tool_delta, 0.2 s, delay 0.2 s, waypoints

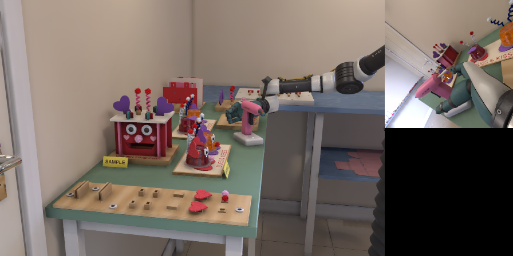R 192 340 1433, -6 7 -100, -100 -3 6, 96, tips 15 -12 123, 21 106 124, 4 106 126, -12 106 121, -27 101 104. Base. Camera 434, 0 27 96, 100 0 0

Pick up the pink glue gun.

R499500506500500500496t500508501i500493501m500492499r500492500l500495502 B500500500
